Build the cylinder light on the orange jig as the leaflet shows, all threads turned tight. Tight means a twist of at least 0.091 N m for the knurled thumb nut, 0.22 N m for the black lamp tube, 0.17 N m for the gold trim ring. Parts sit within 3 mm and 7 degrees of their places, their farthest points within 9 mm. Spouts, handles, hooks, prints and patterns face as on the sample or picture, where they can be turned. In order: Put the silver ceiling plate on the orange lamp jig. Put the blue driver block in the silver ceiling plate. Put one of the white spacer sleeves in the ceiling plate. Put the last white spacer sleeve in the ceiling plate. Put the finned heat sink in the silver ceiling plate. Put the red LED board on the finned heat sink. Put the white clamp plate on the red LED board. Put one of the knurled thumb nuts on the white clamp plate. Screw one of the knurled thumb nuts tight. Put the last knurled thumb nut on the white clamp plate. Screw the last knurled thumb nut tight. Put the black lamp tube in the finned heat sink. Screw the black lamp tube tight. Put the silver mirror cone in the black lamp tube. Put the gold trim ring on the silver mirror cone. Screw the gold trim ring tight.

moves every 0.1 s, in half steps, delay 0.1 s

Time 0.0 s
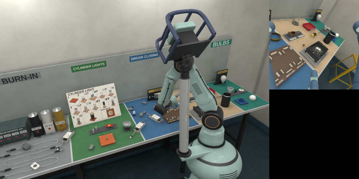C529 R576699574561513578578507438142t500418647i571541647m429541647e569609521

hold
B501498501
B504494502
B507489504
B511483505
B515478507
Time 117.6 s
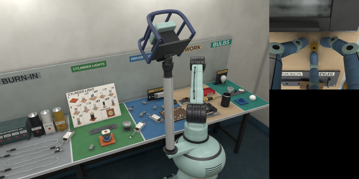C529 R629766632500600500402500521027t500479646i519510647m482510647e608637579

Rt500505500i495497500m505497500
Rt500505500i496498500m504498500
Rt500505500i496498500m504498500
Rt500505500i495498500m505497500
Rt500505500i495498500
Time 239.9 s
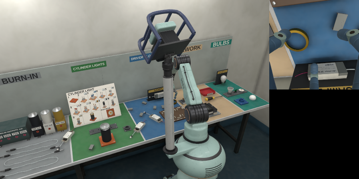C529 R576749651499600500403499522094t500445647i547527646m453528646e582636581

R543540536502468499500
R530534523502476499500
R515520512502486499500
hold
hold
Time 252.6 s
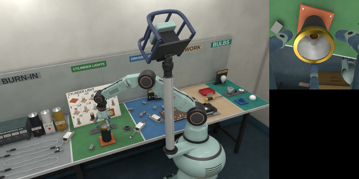C529 R436733537500600500600500504087t500448647i545526647m456526647e515635525

R500500500500412500500
R500500500500392500500
R500500500500388500500
R500500500500388500500
R498500501502388499500
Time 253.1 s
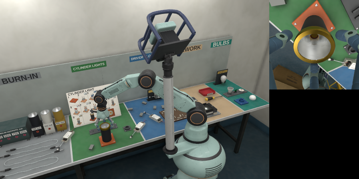C529 R436733537500600500562500579087t500448647i545526647m456526647e515635525

R498500501502388499500
R500500500499388498500
R502500499499386498500
R500500500500388500500
R500500500500390500500
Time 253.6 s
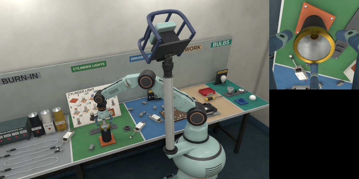C529 R436733537500600500461500592087t500448647i545526647m456526647e515635525

R500500500502388499500
R500500500502388499500
R500500500499386498500
R500500500499388498500
R500500500500386500500
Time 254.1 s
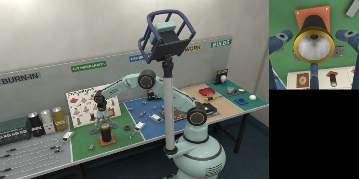C529 R436733537500600500401500512087t500448647i545526647m456526647e515635525

R500500500500388500500
R500500500502390499500
R500500500502388499500
R500500500500386500500
R500500500499390498500
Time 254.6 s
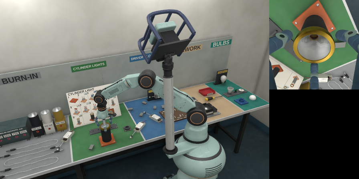C529 R436733537500600500441500420087t500448647i545526647m456526647e515635525

R500500500502388499500
R500500500502388499500
R500500500500390500500
R500500500499386498500
R500500500500388500500t500506500i495497500m505497500
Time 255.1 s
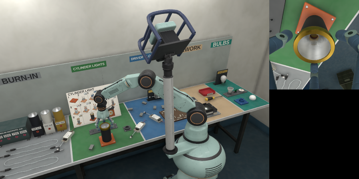C529 R436733537500600500541500409087t500448647i545526647m456526647e515635525

R500502500500390500500t500501500i498499500m502499500
R500500500500394500500t500505499i493496499m507496499
R500500500500434500500t500505500i496498500m504497500
R500500500500478500500t500505500i496498500m504497500
Rt500505500i501500500m500500501
